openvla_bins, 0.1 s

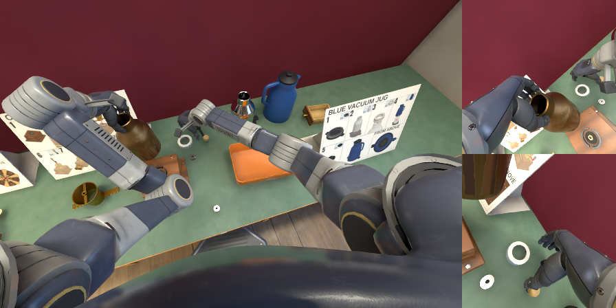R -185 -102 808, -2 45 89, -73 -61 30, 86, tips 16 -4 124, 21 97 125, 4 97 125, -13 98 122, -27 97 106. L -325 -99 541, -1 43 90, 14 89 -43, 49, tips 15 -16 124, 22 -80 125, 4 -80 125, -12 -74 122, -28 -75 109. Base. Head -10 62. Camera 751, 0 -47 -88

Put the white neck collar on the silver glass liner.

121 133 131 128 126 125 230 128 128 128 128 128 128 128 128 128 128 128 128 128 128 128 128 128 128 128 128 128 90 128 128 128 128 128 128 128 128 128 128 128 128 128 128 128 128 128 128 128 128
